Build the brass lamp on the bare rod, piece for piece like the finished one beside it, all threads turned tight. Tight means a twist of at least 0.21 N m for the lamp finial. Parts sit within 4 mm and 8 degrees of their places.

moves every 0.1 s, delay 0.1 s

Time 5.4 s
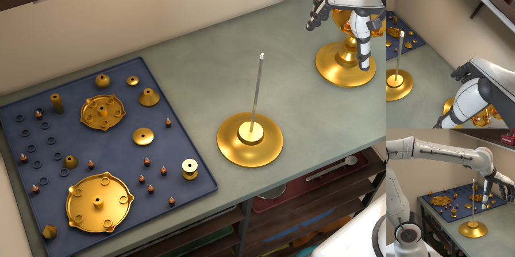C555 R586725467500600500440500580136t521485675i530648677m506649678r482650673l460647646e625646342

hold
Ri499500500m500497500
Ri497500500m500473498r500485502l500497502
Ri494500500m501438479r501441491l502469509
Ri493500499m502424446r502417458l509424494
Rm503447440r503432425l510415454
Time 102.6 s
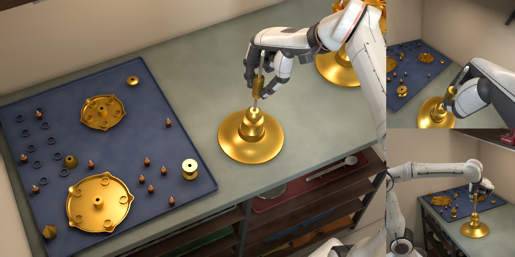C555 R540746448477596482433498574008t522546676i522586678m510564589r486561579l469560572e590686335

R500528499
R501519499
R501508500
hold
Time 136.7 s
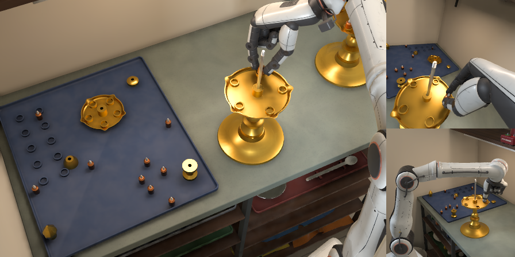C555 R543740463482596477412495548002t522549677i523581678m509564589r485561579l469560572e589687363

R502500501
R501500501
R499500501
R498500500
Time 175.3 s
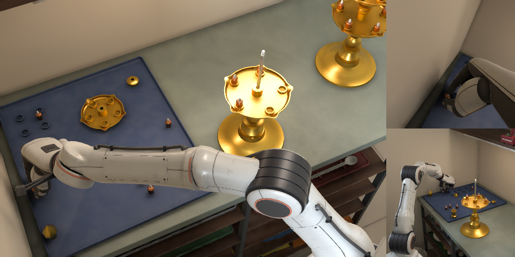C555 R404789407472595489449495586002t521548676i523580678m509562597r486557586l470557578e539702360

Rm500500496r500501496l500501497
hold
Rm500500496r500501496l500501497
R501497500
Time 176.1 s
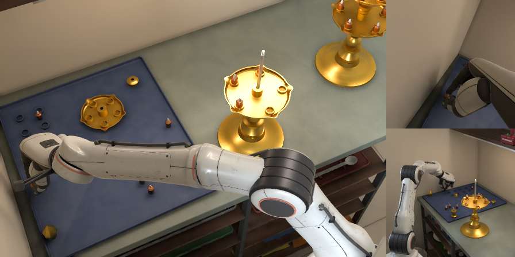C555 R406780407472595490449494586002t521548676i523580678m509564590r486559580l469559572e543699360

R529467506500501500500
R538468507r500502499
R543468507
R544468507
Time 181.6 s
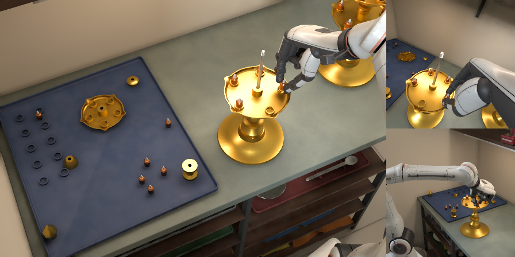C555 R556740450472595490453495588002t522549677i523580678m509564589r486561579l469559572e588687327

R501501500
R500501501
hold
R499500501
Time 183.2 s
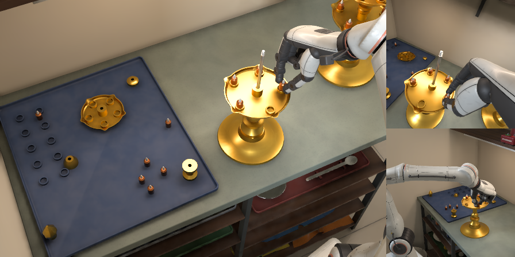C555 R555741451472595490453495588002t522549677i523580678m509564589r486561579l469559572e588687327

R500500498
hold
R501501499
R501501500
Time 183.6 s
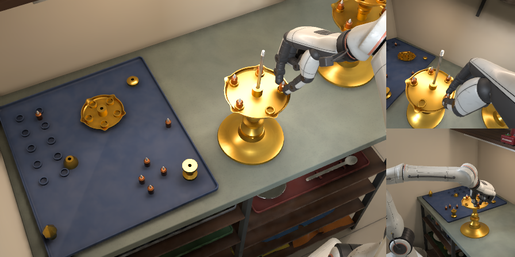C555 R556741450472595491453495588002t522549677i523580678m509564589r486561579l469559572e588687327

hold
Rt500512496i501489497
hold
hold
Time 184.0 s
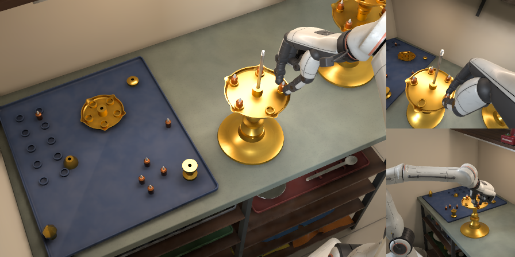C555 R556741450472595490453495588002t522549676i523581678m509564589r486561579l469559572e588687327

hold
R500501500
Rt500508498i501490497
R500501500t500503499i500497499
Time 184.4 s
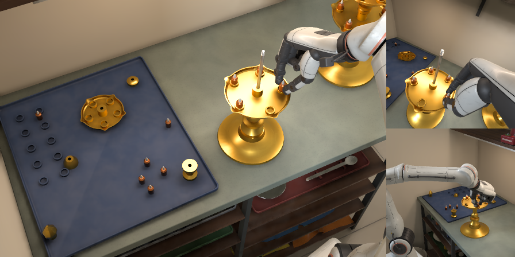C555 R556742451472595490453495588001t522550676i522581679m509564589r486561579l469559572e588687327

Rt500499500i500501500
Rt500499500i500501500
Rt500498500i500502500
Rt500497500i500502500
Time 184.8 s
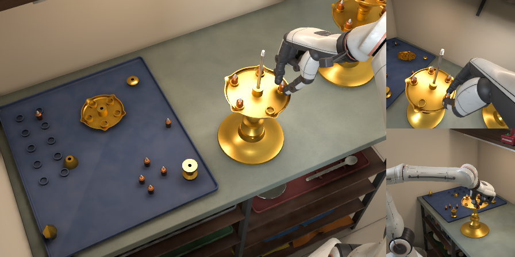C555 R556742451472595490453495588004t522548676i522583679m509564589r486561579l469559572e588687327

Rt499496500i499503500
Rt499495500
hold
Rt499496501
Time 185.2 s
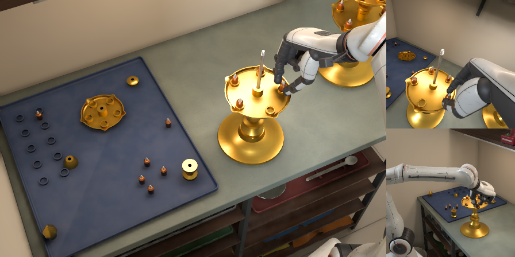C555 R555742451472595490453495588007t523546676i522586679m509564589r486561579l469559572e588687327

R501498500t498494501i500504500m500499502r501499502l500499502
R501489500t497487501i499509499m500501505l499499502
R500478500500501500500t497483500i499510499m500499506r500497508l499499506
R494468498500502500500t499491500m499499510r499498505l502496506
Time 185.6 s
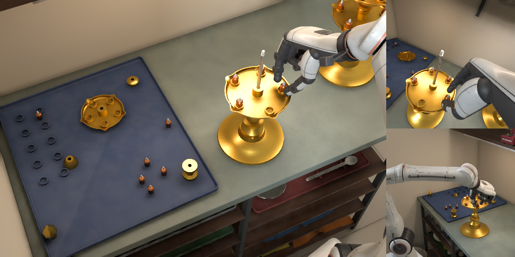C555 R556739451472595491453495588020t521537677i522592678m509564593r487560581l468558574e588687327

R488461496500503500500t501501500i500503500m499499506r499496506l502498508
R478460493500507500500t501506500m500502505r500497505
R470464490500512500500m500500503l500501504
R464466487500514500500m500500503r500500503l500500502
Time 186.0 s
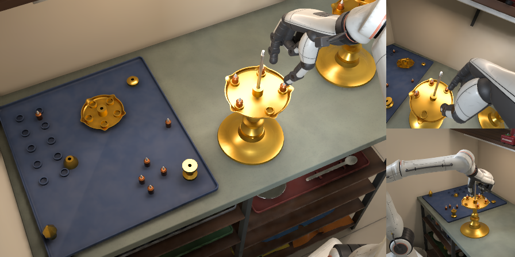C555 R549723449471595493461495592024t521535676i522597678m509563601r486555590l470556582e592688323

R462466487500515501500m500500503r500501502
R461467488501515501500m500500503r500501502l501499501
R460468488501515501500r500501502
R460472486500514501500
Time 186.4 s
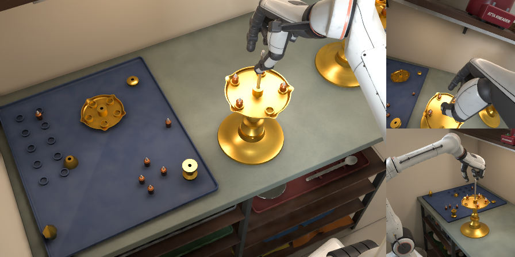C555 R532708443471596500483494598022t521536676i522597678m509562605r486556593l470555584e600689324

R459476484499514501500
R461486482499513500500m500500501
R463496480500512500500
R467509478500512501500
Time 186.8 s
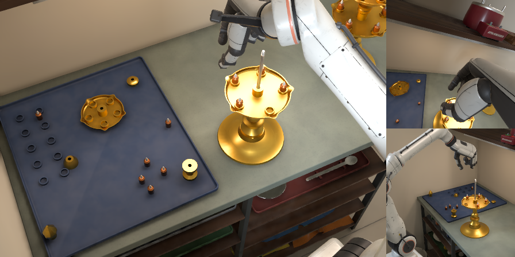C555 R512700435472596508507494600022t521536676i522597678m509562606r486557594l470555584e603687335

R470521476499512501500
R475533475499513500500
R480540476499514500500
R484544476499514500500
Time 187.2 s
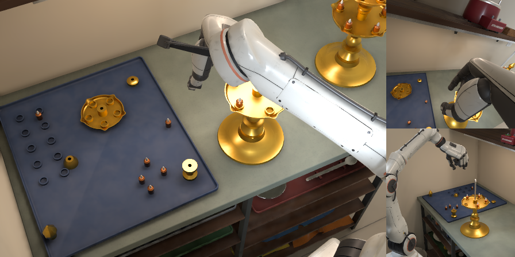C555 R501712424473595515528493596022t521536676i522597678m509562606r486557594l470555584e603686341

R486546477498514500500
R487547477498515500500
R487547478498515500500
R487547478498515499500
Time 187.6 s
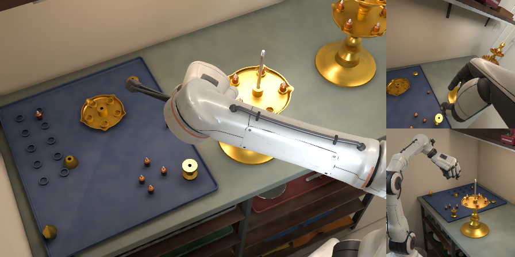C555 R495729416476595520547494588022t521536676i522597678m509562606r486557594l470555584e597686345

R487548477498515499500
R487547478498515499500
R488546478498515500500
R487546478498514500500
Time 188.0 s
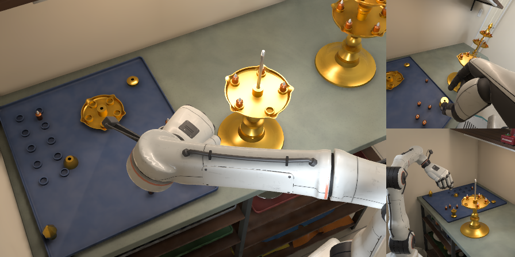C555 R488752404482595525568494573022t521536676i522597678m509562606r486557594l470555584e583685347

R487544480499514500500
R488543488499511499500
R489540496498507500500
R491531503498503501500
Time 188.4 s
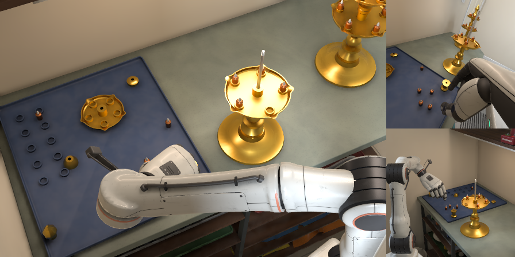C555 R483769399487595528579493561022t521536676i522597678m509562606r486557594l470555584e567688348

R493521507
R497512506499500500500
hold
hold
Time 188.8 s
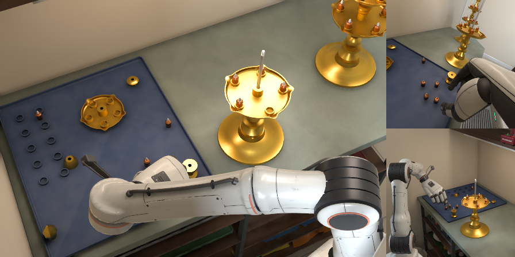C555 R480778401487595527581494559022t521536676i522597678m509562606r486557594l470555584e563689349

R501498500
hold
hold
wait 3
R496504506
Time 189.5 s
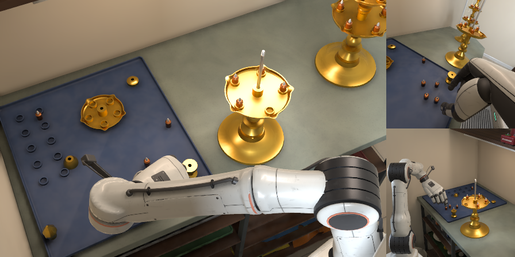C555 R480778400487595527580494559022t521536676i522597678m509562606r486557594l470555584e564689349

R491509511500501500500
R491516511
R494519508
R496519505
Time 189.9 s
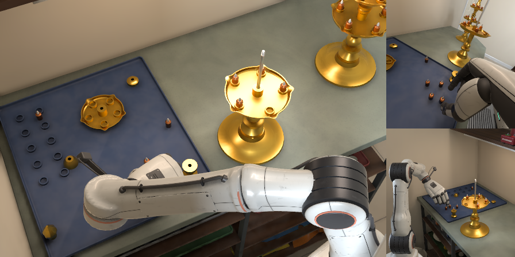C555 R477783404488596527581494558022t521536676i522597678m509562606r486557594l470555584e557691351

R498516503500500501500
R500509502
R501502500
hold
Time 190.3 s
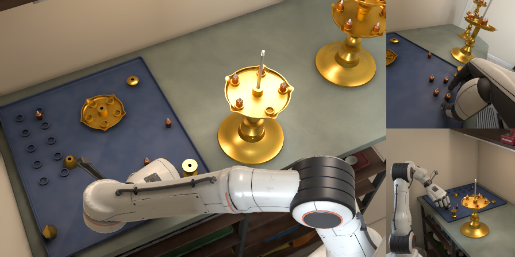C555 R476789406487595527581494558022t521536676i522597678m509562606r486557594l470555584e555692351

Rt500502500i500497500
Rt500504500i500495500
Ri500495500
Rt500503501i500494500
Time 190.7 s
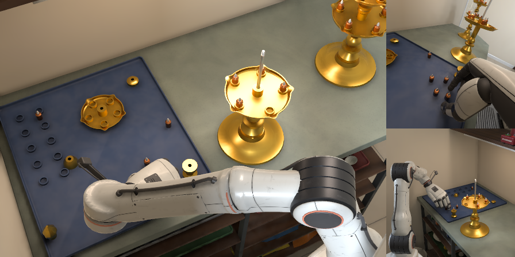C555 R476789405487595527581495558018t521539676i522594678m509562606r486557594l470555584e555692351

Rt500503500i500494500
Rt500504500i500494500
Rt500505500i501494500
Ri501494500
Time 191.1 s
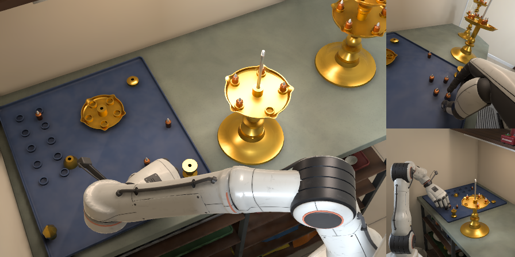C555 R476789405487595527581495558010t522543677i522587678m509562606r486557594l470555584e555692351

Rt500504500i501494500
Rt499505500i500494500
Rt499505500i500494500
Rt500503499i500496498m500500499
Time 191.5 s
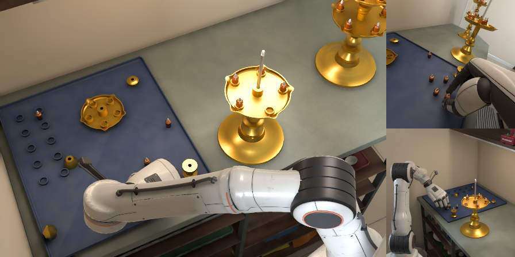C555 R476789405487595527581495558003t521547677i522581679m509562606r486557594l470555584e555692351

Rt501508497i502491496m500500496r500501497l500501497
Rt501513496i502488495m500499495r500500496l501500496
Rt502513496m500500495r500500496l501501496
Ri502488496m500500495r500500496l501501496
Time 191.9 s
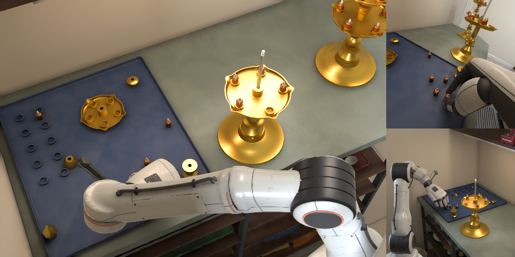C555 R476789405487595527581495558002t521548677i523580678m509562602r486557590l470556581e555692351

Rm500500496r500500496
Rm500500496r500501496l500501497
Rm500500496r499501496l500501497
hold
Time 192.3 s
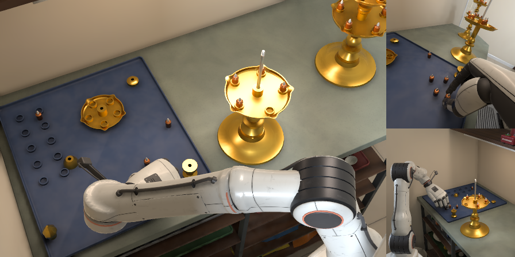C555 R476789405487595527581495558002t521548676i523580678m509562596r487557585l470557577e555692351

Rm500500496r499501496l500501497
R501497501
R501489501m500501496r500502497l500501497
R503479500
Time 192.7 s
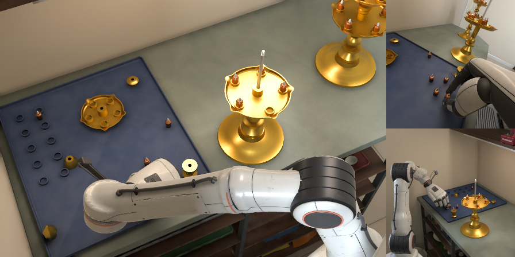C555 R476787406487595527581495558002t521548676i523580678m509563591r486558581l469559573e556692351

R508470501500501500500
R514466504m500501499r499502499
R524464507500502500500
R532466509500503500500
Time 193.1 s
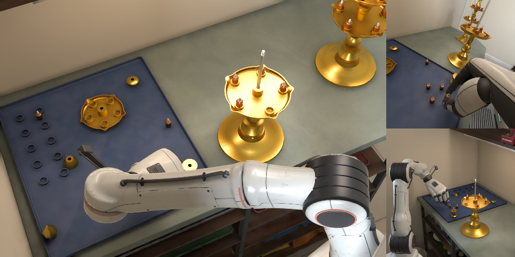C555 R480775407487595527582495558003t521548676i523580678m509564589r486560580l469559572e565689350

R535467509500503500500
R536466510501503499500
R537466510501503499500
R538467510500504499500
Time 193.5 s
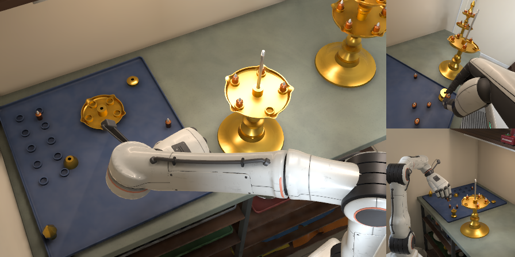C555 R497758411487595527584496554003t521548676i523580678m509564589r485561579l469559572e580686349

R540468511500504499500
R540470511500503499500
R541472511501504499500
R542474512501504498500
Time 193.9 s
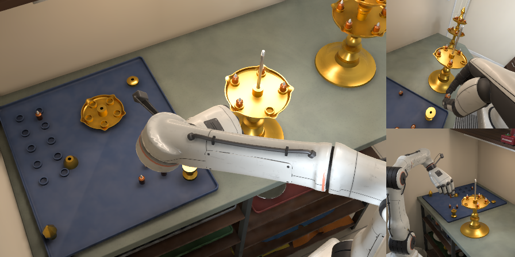C555 R512746415488595527586496551003t521548676i523580678m509564589r485561579l469559572e594685345

R543476513501503498500
R544478513500504499500
R545481512500504499500
R545483512501504499500
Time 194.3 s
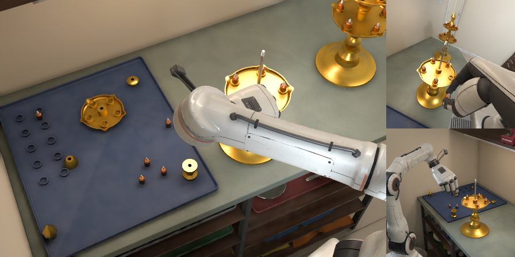C555 R531736420489596528588496547003t521548676i523580678m509564589r485561579l469559572e606687339

R540487512
R533492511501502498500
R522500509500502498500
R514508509
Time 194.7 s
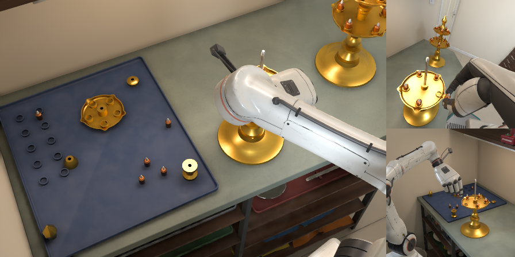C555 R548731425491596528590496544003t521548676i523580678m509564589r485561579l469559572e612689332

R506515509
R501517507501501499500
R499511504
hold
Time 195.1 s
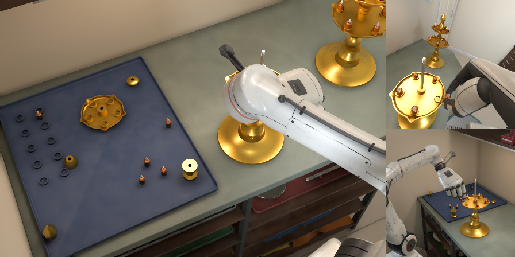C555 R549737428492595529590495543003t521548676i523580678m509564589r485561579l469559572e611689332

hold
R497502507
R494504513
R494505513
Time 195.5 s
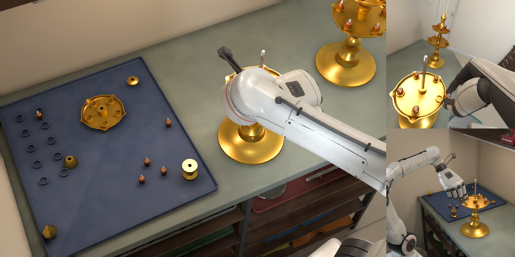C555 R548738431492595529590494543003t521548676i523580678m509564589r485561579l469559572e608688333

R496505508
R498504503
R500502501
R501501500
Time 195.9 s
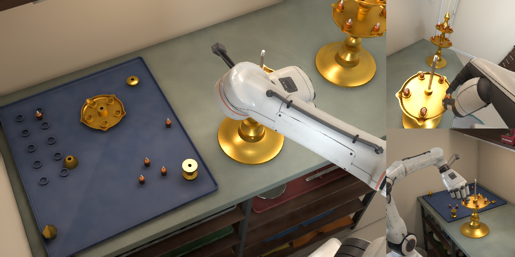C555 R547740433492596529590494543003t521548676i523580678m509564589r485561579l469559572e606688334

hold
R501500500
hold
R501500501
R501500502
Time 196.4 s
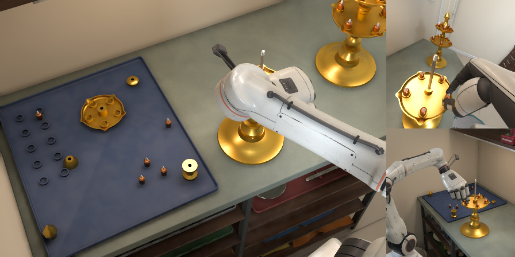C555 R547740433492595529590494543003t521548676i523580678m509564589r485561579l469559572e607688334

R500500502
R499500500
R499500499t503513496
R500500498
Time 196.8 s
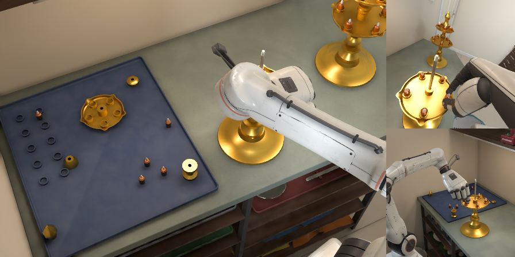C555 R547740434492595529590494543003t521548676i523580678m509564589r485561579l469559572e606688334

R501501498
R502501499
R502500500
R502500501
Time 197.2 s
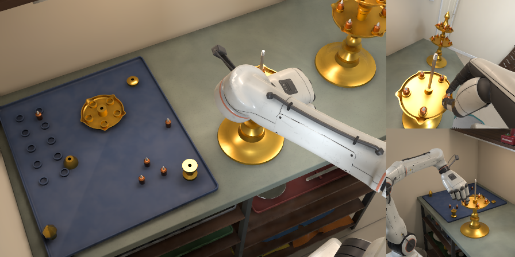C555 R547741433492595529590494543003t522548676i523580678m509564589r485561579l469559572e607688334

R501500502
R500501502
R499500502
R499500501
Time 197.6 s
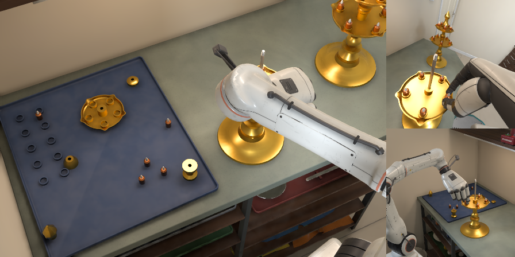C555 R547741434492595529590494543003t522548676i523580678m509564589r485561579l469559572e606688334

R500501499
hold
R501501499
hold
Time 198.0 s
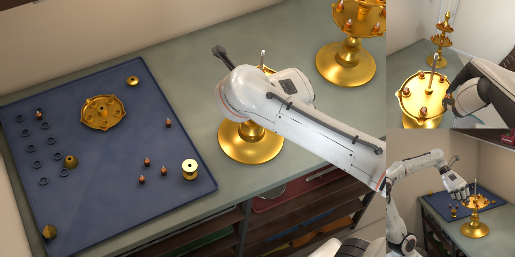C555 R547741433492595529590494543003t522548676i523580678m509564589r485561579l469559572e607688334

R500500500t501512497
hold
hold
hold
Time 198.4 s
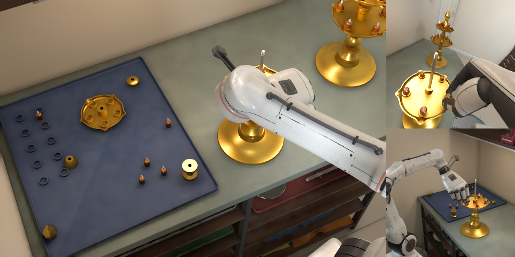C555 R547742433492595529590494543003t522548676i523580678m509564589r485561579l469559572e607688334

hold
R501501500t501509497i501491497
Rt500503499i500497499
Rt500499500i500501500
Rt500499500
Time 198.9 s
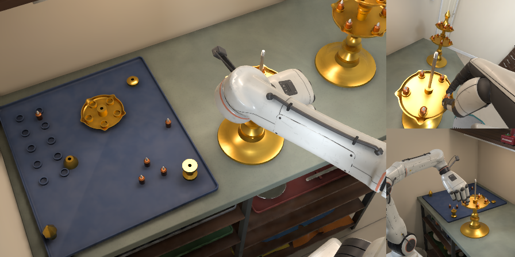C555 R547742433492595529590494543005t522547676i523581678m509564589r485561579l469559572e607688334

Rt500498500i500502500
Rt500498500i500502500
Rt500498500i499503500
Rt500499500i499504500m500500503r500499502l500499502
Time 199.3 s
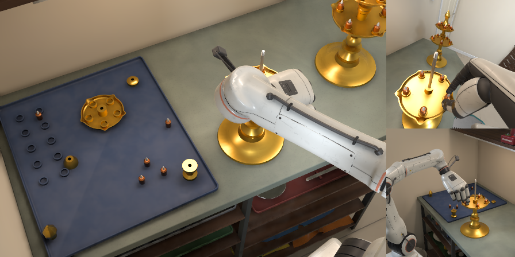C555 R547742433492595529590494543008t522545676i523583678m509564589r485561579l469559572e607688334

R500498500i499505500m500498506r500499505l501498505
R500489500t500494500i499509500m499498511r500499505l502496506
R500478500t499489500i499513500m499499506r501498509l501498507
R499465501500499500500t500491500m500500503r500498507
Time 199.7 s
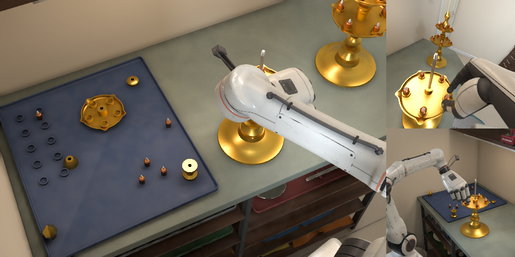C555 R547739433492595529590494543014t522541677i522591678m509562598r486559585l470556578e606688334

R498456501500497500500m500500503r500501505l500500505
R495451502500492500500t500499500m500500503r500500503
R493449502500488500500m500500503
R492449503500486500500m500500503r500499502l501500501
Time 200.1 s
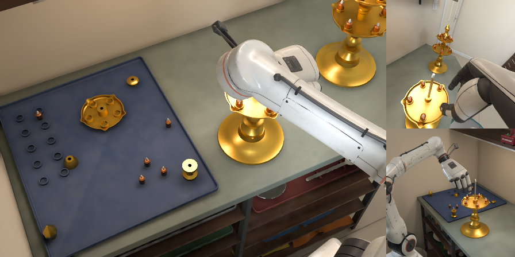C555 R545719434490595528586494550026t521534676i521599678m509562602r486558592l469556583e605687335

R491449503500486501500l501500501
R488452506500486501500m500500503
R484458509500487500500
R481469513500489500500
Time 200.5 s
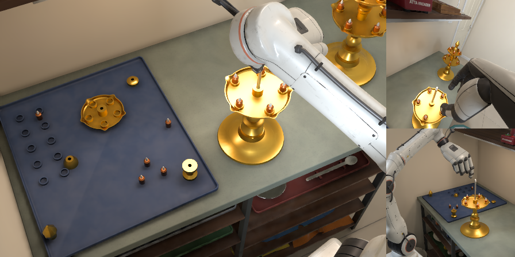C555 R539696436484596524572495569026t521534677i521599678m509562605r486557594l470555584e600686338

R479483516501491501500
R476498520501490501500
R474510522501489501500
R472522526500488501500
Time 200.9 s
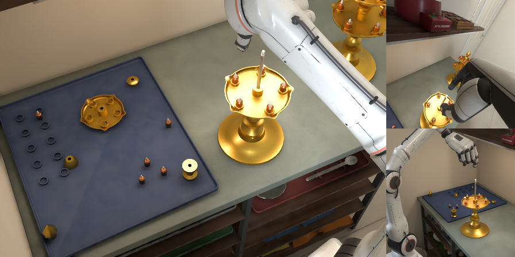C555 R528693444481596520561495579026t521534677i521599678m509562605r486557594l470555584e593685343

R472530527500487501500
R472535527501486502500
R473536526501486502500
R474537526501486502500
